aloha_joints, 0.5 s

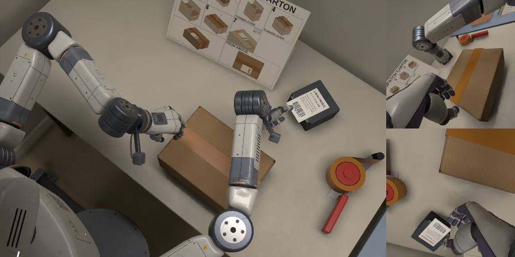R joints 88 14 -85 56 -117 78 57, 778 -132 146, 88 -21 -43, -42 7 -90, 35, tips 15 22 125, 21 72 125, 4 72 125, -13 72 122, -28 75 109. L joints 98 31 -80 123 69 -85 70, 457 13 217, 0 0 -100, -92 39 0, 24, tips 15 -27 124, 21 -66 126, 4 -66 125, -12 -67 122, -28 -69 109. Torso joints 618. Base. Camera 273 -303 1317, 22 25 -94, 76 -65 0
[1.715, 0.544, -1.402, 2.153, 1.201, -1.482, 1.219, 0.25, 0.015, -0.027, 0.124, 0.021, -0.066, 0.126, 0.004, -0.066, 0.125, -0.012, -0.067, 0.122, -0.028, -0.069, 0.109, 1.544, 0.238, -1.492, 0.980, -2.046, 1.365, 0.986, 0.37, 0.015, 0.022, 0.125, 0.021, 0.072, 0.125, 0.004, 0.072, 0.125, -0.013, 0.072, 0.122, -0.028, 0.075, 0.109, 0.618, 0.000, 0.000, 0.000]

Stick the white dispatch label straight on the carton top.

[1.715, 0.544, -1.401, 2.155, 1.201, -1.481, 1.220, 0.25, 0.015, -0.027, 0.124, 0.021, -0.066, 0.126, 0.004, -0.066, 0.125, -0.012, -0.067, 0.122, -0.027, -0.070, 0.109, 1.418, 0.225, -1.585, 0.968, -2.289, 1.117, 1.171, 0.37, 0.015, 0.022, 0.125, 0.021, 0.072, 0.126, 0.004, 0.072, 0.126, -0.013, 0.073, 0.122, -0.028, 0.075, 0.109, 0.618, 0.000, 0.000, 0.000]
